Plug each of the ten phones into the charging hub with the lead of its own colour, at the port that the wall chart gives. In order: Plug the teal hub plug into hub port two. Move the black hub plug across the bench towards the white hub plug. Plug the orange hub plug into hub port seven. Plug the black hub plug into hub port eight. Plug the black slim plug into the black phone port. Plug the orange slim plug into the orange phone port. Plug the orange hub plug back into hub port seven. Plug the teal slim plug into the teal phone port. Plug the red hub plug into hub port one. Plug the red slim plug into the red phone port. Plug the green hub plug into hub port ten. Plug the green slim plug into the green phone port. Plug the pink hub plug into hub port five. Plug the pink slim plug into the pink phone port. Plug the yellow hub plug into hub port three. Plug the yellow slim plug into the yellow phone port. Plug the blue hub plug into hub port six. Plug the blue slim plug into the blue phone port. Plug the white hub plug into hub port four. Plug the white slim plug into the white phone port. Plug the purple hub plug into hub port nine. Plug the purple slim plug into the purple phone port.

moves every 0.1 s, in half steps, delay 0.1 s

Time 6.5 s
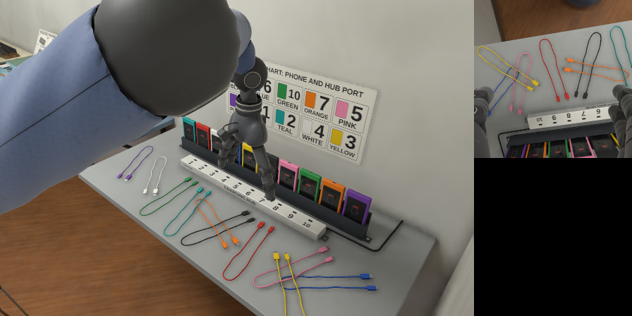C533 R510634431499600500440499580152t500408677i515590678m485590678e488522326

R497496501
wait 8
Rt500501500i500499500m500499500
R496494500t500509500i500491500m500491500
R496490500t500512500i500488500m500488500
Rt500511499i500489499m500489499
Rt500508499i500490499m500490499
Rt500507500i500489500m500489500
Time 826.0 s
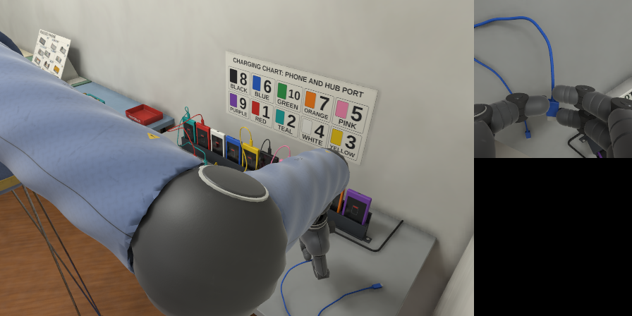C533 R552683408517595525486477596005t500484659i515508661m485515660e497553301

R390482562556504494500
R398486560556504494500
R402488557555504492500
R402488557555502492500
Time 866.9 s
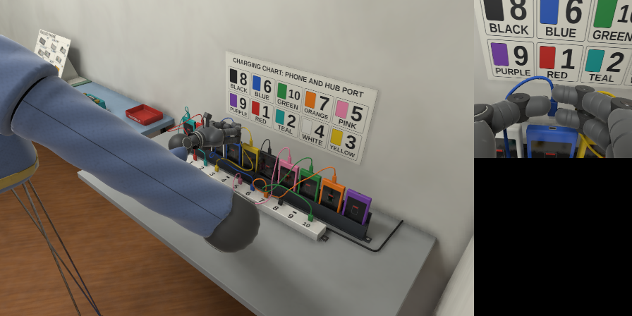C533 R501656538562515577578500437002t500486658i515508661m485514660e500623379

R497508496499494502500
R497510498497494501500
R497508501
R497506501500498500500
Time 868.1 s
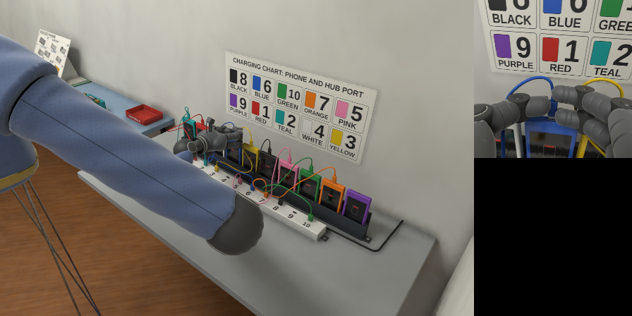C533 R501661538558517580581501441002t500486658i515508661m485514660e501620375

hold
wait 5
R496498500
R496500500
hold
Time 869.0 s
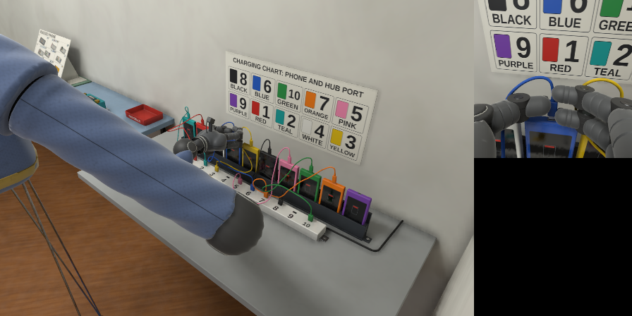C533 R501660538558517580581501441002t500486658i515508661m485514660e501620375

R497502501
hold
R497496501
R497496498
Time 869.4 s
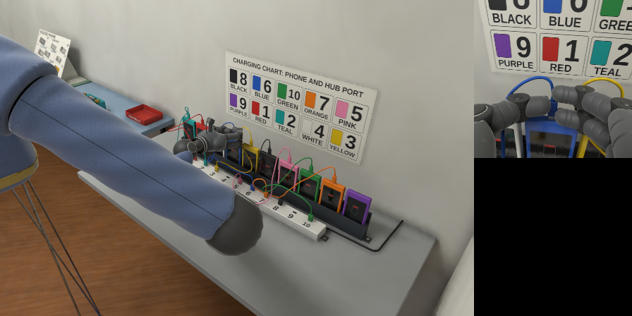C533 R501661538558517580581501441002t500486658i515508661m485514660e501620375

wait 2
R497498501
hold
Rt500512493i500489493m500489494
R497504501t500519488i500484490m500483491
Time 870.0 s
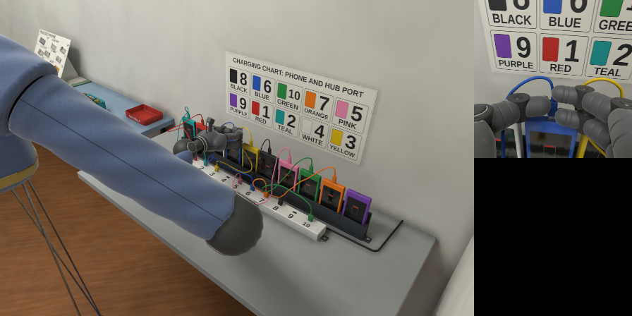C533 R501661538558517580581501441002t500486658i515508661m485513660e501620375

R497512501t500521486i500482488m500481489
R498518499i500481488
R498522499t500521485i500481487
R498520499501500503500t500522485m500480489
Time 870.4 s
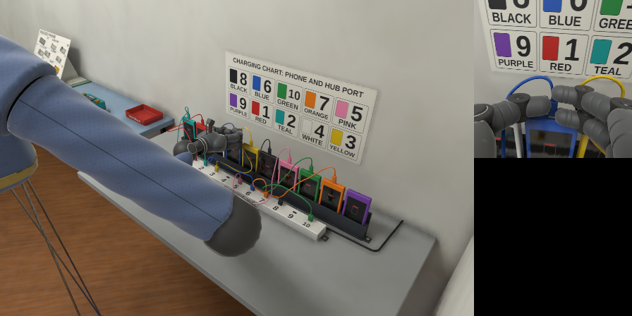C533 R501662538558516580581501441002t500486659i515507661m485514660e500621375

R498514499503500504500
R497514501494500499500
R495516504485500494500
R495516502485500494500
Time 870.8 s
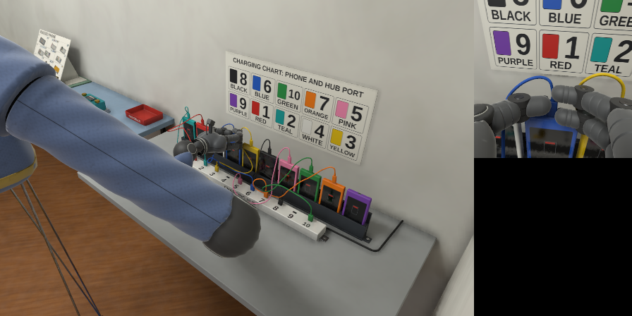C533 R501662538558518579581500441002t500486659i515507661m485513660e500621375

hold
hold
R497508498
R496500500t500517488i500487490m500485491
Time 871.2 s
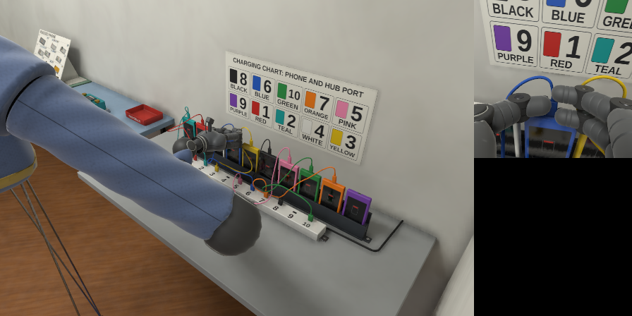C533 R501662538559520578581496441002t500486659i515507661m485513661e501621375

R496498500t500504496i500500496m500496496
Rt500494500i500510499m500505499
Rt500492501i500513500m500506500
Rt500492501i500512500m500507500
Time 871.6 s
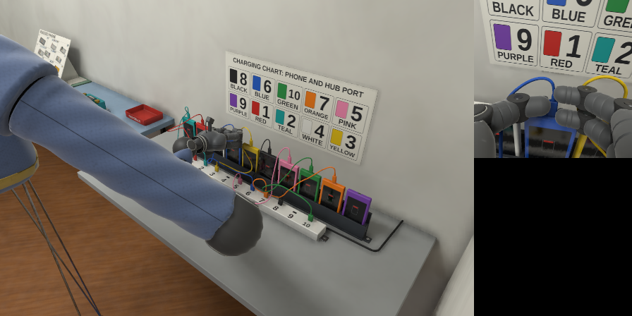C533 R501663538559521578581496441007t500484658i515512659m485515659e501621375

Rt500496500i500506500m500504500
Rt500498500i500501500m500501500
R497496501
hold
hold
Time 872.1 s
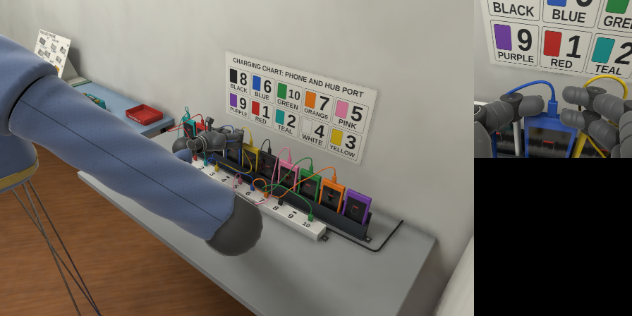C533 R501662538559521578581495441019t500478659i515520660m485520660e501621375

R487494486
R472488468t500501500e500496479
R451480441e496498461
R435472420498498499500e491500447
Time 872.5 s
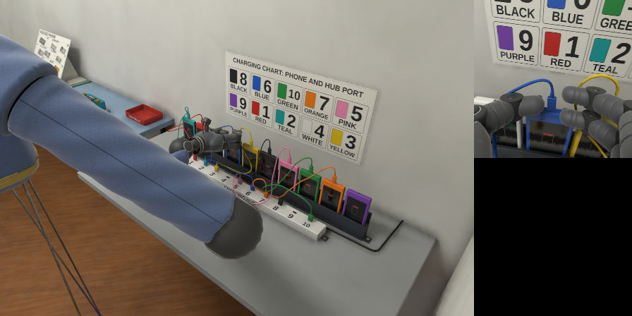C533 R498661534558521578581495441019t500478659i515520660m485519660e501621373

R425468413486490492500e502480430
R424464419473480483500e518452426
R433472440457466467500e532426433
R444484464445456451500e543410448
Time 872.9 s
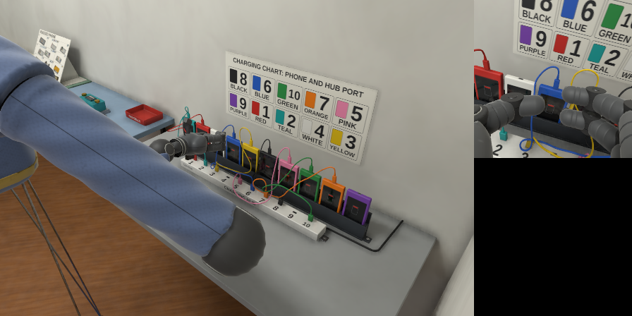C533 R483654517552527581585481451018t500479659i515520660m485519660e501617360

R454490479441450442500e546402462
R458494486445446439500e544398470
R462496490448442437500e542398473
R465496489451438436500e538398480
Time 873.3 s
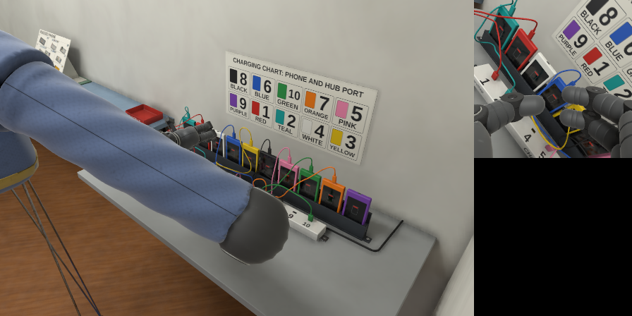C533 R473653513538541583576435498018t500479659i515520660m485519660e509600354

R466498490454436435500e536402485
R470498492455436436500e533408493
R472498493460432436500e528414507
R472500493463430436500e528420511
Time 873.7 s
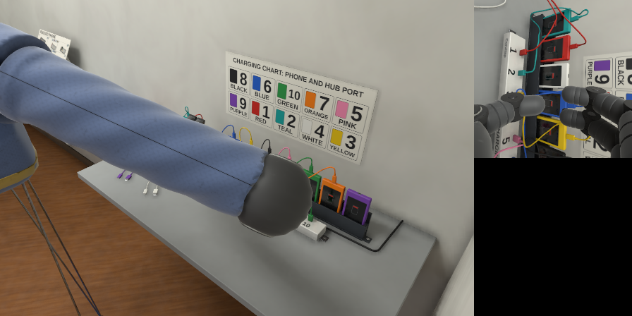C533 R467654511523553581529416546018t500479659i515520660m485519660e515584352

R476500494464428437500e524426518
R476502494467428436500e522432526
R477502496471426438500
R477504496472424439500
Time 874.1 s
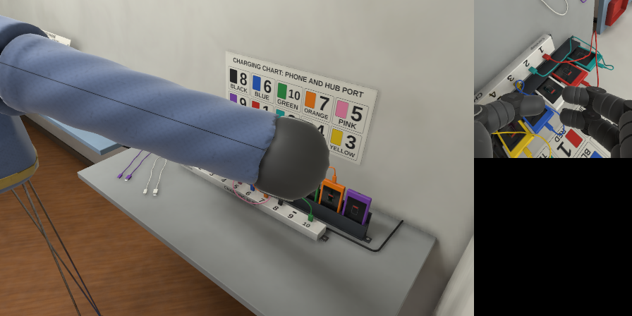C533 R461655509510564577463431562018t500479659i515520660m485519660e520570356

R477504496474422440500
R477504496476420441500e518444549
R479504497479418443500e516442553
R478504499480418445500
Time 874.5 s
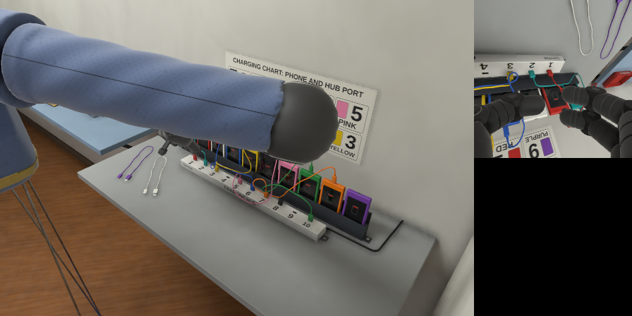C533 R457656508499573568412468534018t500479659i515520660m485519660e524561365

R478508499482416446500
R476508498483414449500
R479510497485414453500e505458565
R479508497486414456500e507450570
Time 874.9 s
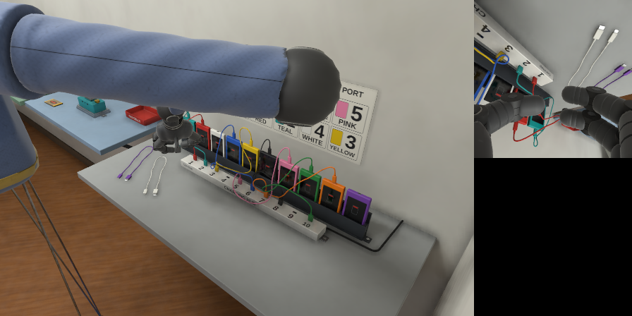C533 R452659507490582556403505476018t500479659i515520660m485519660e526552377

R476510498488412456500e504454575
R475512500488408459500e499458580
R476514498488408464500
R476512498489408466500
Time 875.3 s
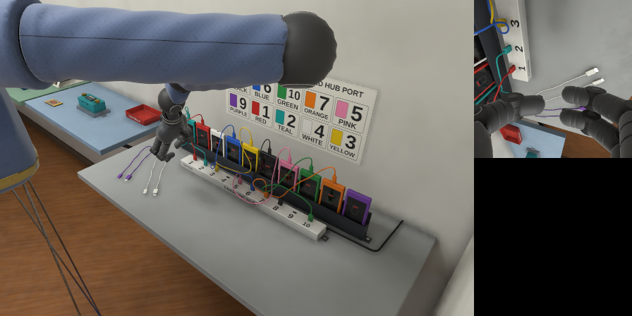C533 R448662506485590541443526422018t500479659i515520660m485519660e527543393

R476514498490406469500e491466586
R476516498491406472500e486464591
R475516500491404475500e480462597
R472520496489404478500
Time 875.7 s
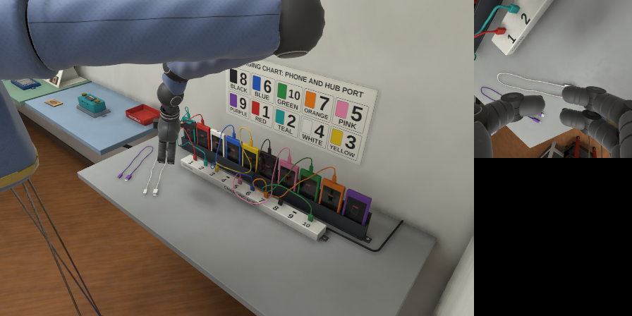C533 R443666505483595524510526404018t500479659i515520660m485519660e525535412

R471518498489404483500
R471524495488404484500e470478600
R468526496489402487500e461480607
R465528497490402490500e456480608
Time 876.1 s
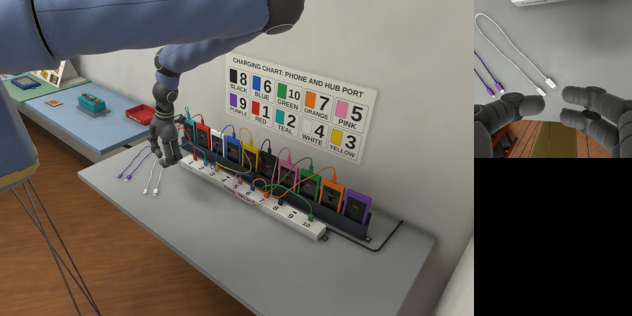C533 R438671504484599505573515433018t500479659i515520660m485519660e519530433

R460536494491404491500e449494609
R460542494491412491500e445508607
R464556494492436493500e466554570
R475558495493462496500
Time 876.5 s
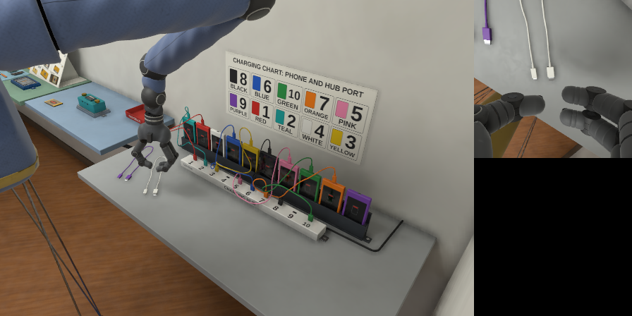C533 R431679502492599491599508492018t500479659i515520660m485519660e509528456

R487548495497482498500e493558517
R494530499
R495512497
R496502500
